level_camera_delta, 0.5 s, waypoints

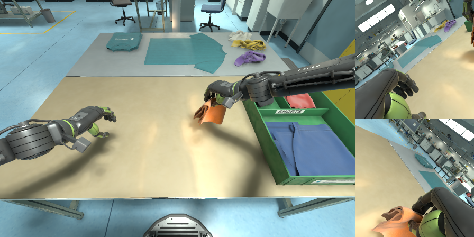R 136 434 445, -14 97 18, -57 -23 79, 5, tips 14 40 122, 21 61 126, 4 61 126, -13 54 122, -28 56 109. L -246 429 321, 17 94 30, -24 34 -91, 40, tips 15 -19 124, 21 -74 125, 4 -75 125, -13 -75 122, -28 -77 109. Base. Head 0 50. Camera 1439, 0 77 64, 100 0 0

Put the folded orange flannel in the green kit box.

R560477515488568495495t503515494i499487495m501492497r500499500l500500500 L500500500500500500501t500499500i500500500m500500500r500500500l500500500 B500500500
